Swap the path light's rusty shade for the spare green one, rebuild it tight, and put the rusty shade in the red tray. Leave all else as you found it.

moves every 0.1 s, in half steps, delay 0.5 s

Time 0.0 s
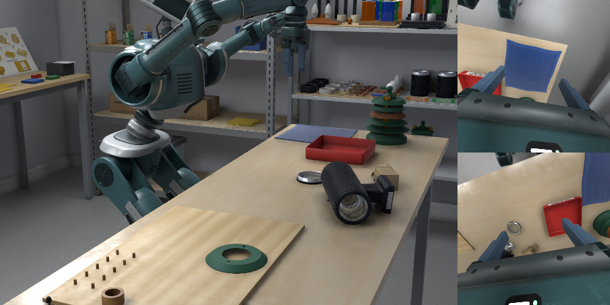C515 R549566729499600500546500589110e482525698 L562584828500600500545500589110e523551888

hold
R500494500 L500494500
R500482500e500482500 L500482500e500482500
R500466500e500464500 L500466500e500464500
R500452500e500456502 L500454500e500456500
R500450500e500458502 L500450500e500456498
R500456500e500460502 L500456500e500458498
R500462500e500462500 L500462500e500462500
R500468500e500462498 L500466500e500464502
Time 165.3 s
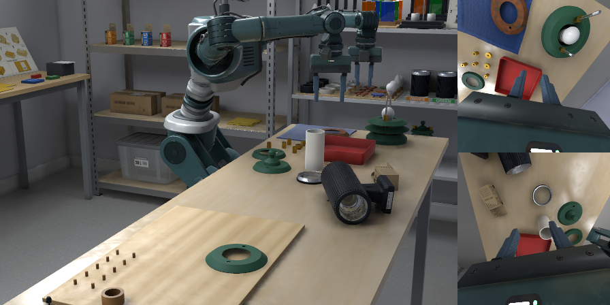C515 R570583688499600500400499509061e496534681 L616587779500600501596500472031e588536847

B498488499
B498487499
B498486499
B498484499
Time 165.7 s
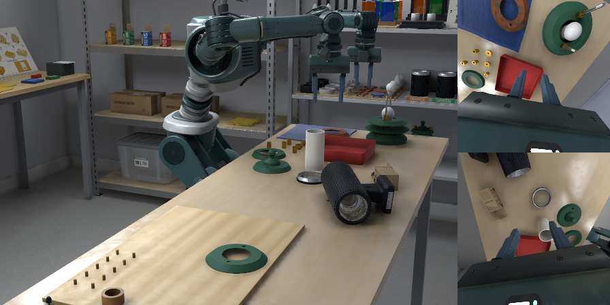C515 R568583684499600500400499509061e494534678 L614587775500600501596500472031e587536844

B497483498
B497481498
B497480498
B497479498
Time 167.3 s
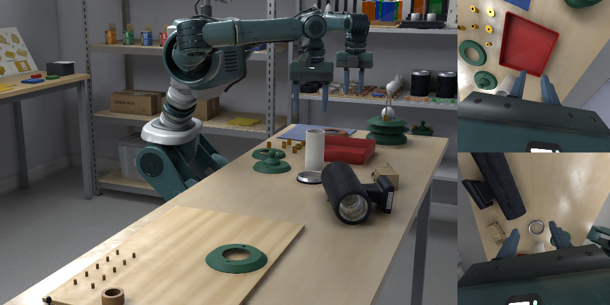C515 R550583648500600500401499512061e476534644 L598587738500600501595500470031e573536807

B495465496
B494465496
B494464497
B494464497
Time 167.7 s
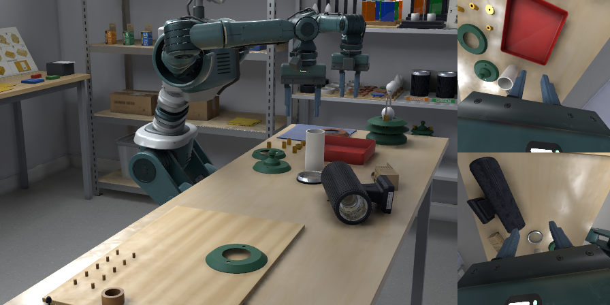C515 R543583636500600500401500513061e468534631 L592587725500600501595500469031e567536793

R500500500 B495463496
B494462496
B494462496
B494462496
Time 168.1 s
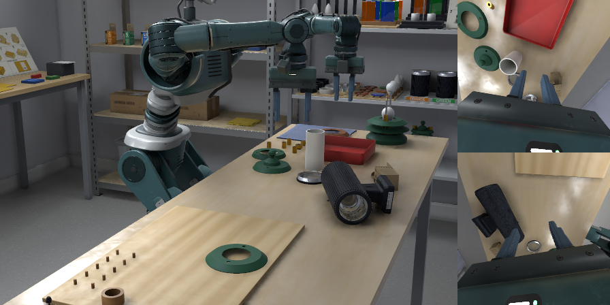C515 R535583621500600500401499514061e460534616 L585587710500600501595500468031e560536778

B494461496
B494461496
B494460496
B494460497
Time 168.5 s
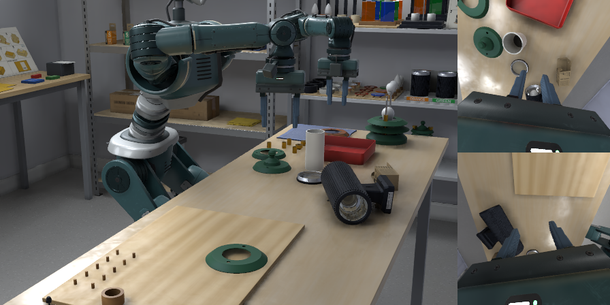C515 R526583605499600500401499515061e451534601 L577587693500600501594500467031e553536761

B494459497
B494460496
B494460495
B494461496
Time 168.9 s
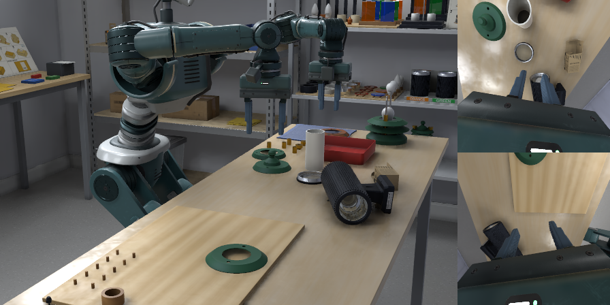C515 R515583586500600500401500516061e441534585 L567587674500600501594500465031e545536744

B494461496
B494460496
B494460496
B493460496
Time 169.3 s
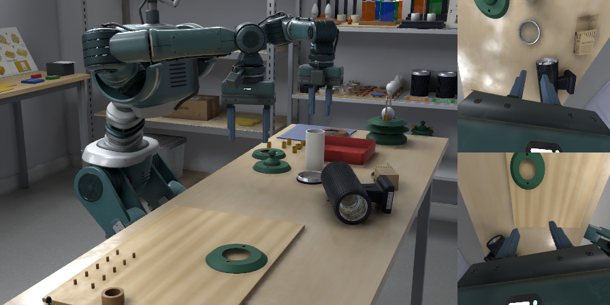C515 R507583571500600500402499517061e431534569 L559587658500600501593500464031e537536727

B494461496
B494461496
B494461497
B494461497
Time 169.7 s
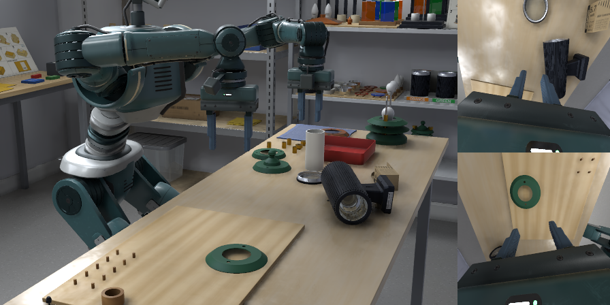C515 R495583552500600500402499519061e421534553 L549587638500600501593500463031e529536710

B494462496
B494463496
B495464496
B495465497
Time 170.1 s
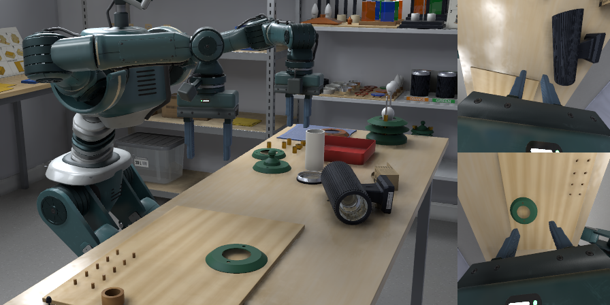C515 R486583538500600500402499520061e411534538 L541587624500600501593500462031e520536693

B495465497
B494465497
B494466496
B495467496
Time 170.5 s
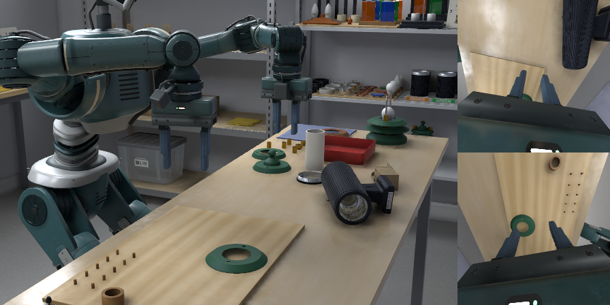C515 R475583520500600500402500521061e401534523 L531587605500600501592500461031e512536677

B495468497
B495469497
B496470497
B496471497
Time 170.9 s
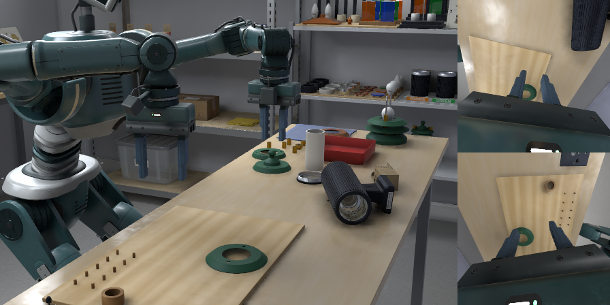C515 R467583508500600500402499522061e391534510 L524587592500600501592500460031e505536662

B496472497
B496473497
B496474498
B496475498
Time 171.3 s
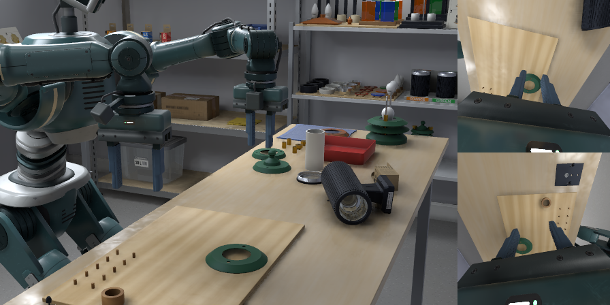C515 R457583493500600500403500523061e383534497 L515587577500600501591500459031e498536649

B496476498
B496478498
B497479498
B497480498
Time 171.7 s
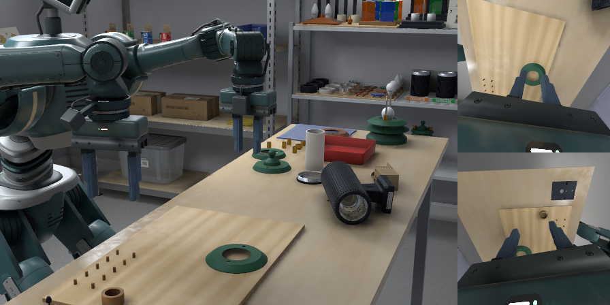C515 R450583483500600500403500524061e375534487 L509587567500600501591500458031e491536638

B497482498
B497483498
B498484498
B498485499
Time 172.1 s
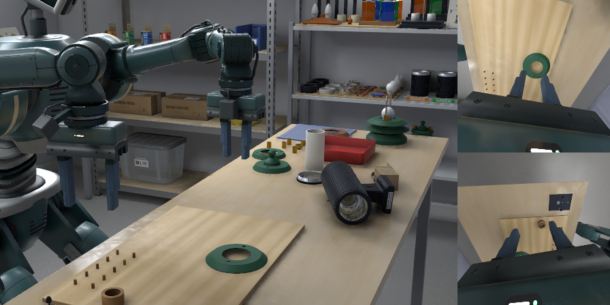C515 R444583474500600500403500524061e369534478 L503587557500600501591500458031e486536629

B498487499
B498489499
B499490499
B499491499
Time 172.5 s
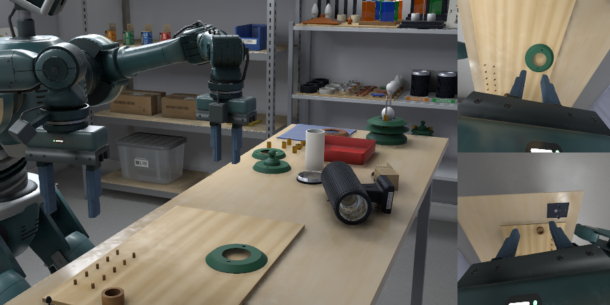C515 R439583467500600500403500525061e364534472 L498587550500600501590500457031e482536621

B499493499
B499494499
B499496500
B499497500
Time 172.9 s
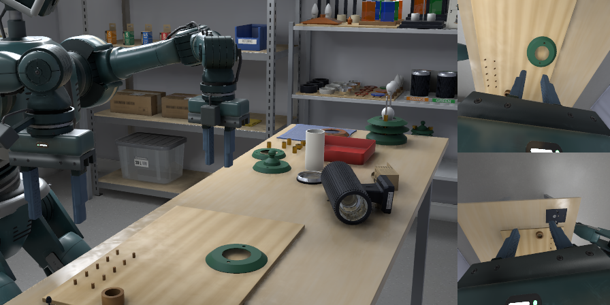C515 R435583461500600500403500525061e361534467 L495587544500600501590500457031e479536616

hold
hold
hold
L502460500
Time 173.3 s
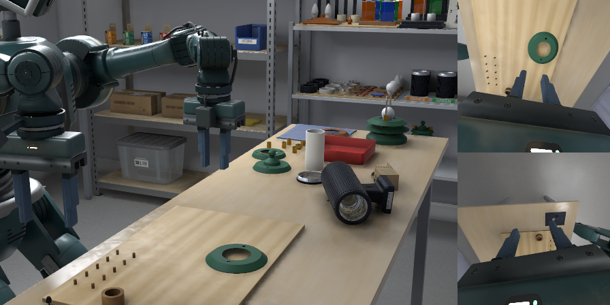C515 R433583459500600500403500525061e359534465 L493587542500600501590500457031e478536614

L508424502
L533438510500498500500
L561478518
L557530515500498500500
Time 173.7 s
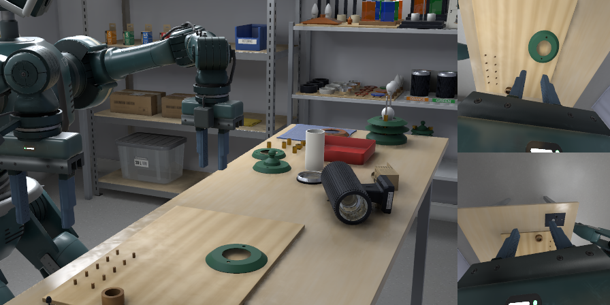C515 R433583459500600500403499525061e359534465 L493587541500600501590500457031e477536614

L532572508500496500500e512530507
L514592503
L504594500500498500500
L500594500500498500500
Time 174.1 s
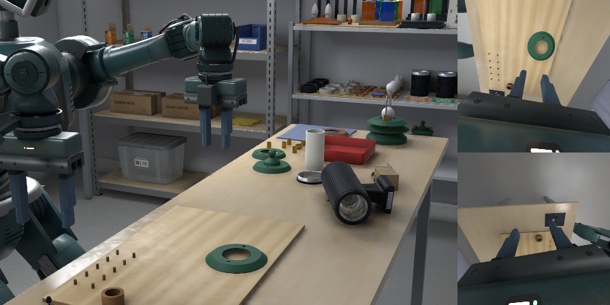C515 R433583459500600500403500525061e359534465 L500576543500600501591500458031e476532613

L500594500
L500594500500498500500e504540502
L500594500500496500500
L500592498
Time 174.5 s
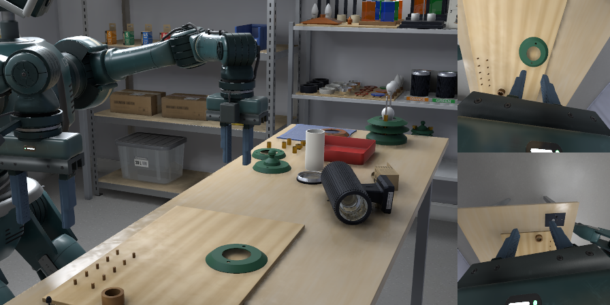C515 R433583459500600500403500525061e359534465 L504591544500600501591501459031e479541614

L500588498
L500552500
hold
L500500500
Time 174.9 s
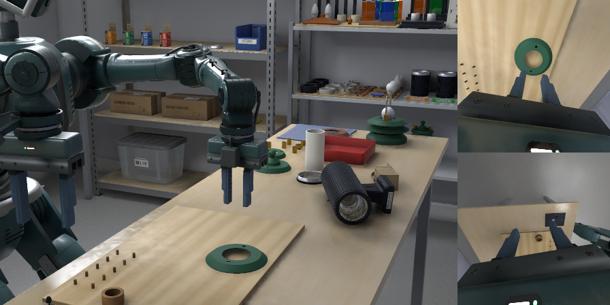C515 R433583459500600500403500525061e359534465 L504613545500600501592501461031e480551614

hold
L500504500
L498520502
L498538502
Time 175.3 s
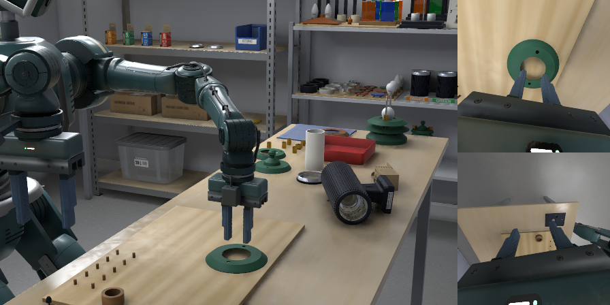C515 R433583459500600500403500525061e359534465 L504628545500600501592501461031e479558613

L498540502
L498528500
L500514500
hold
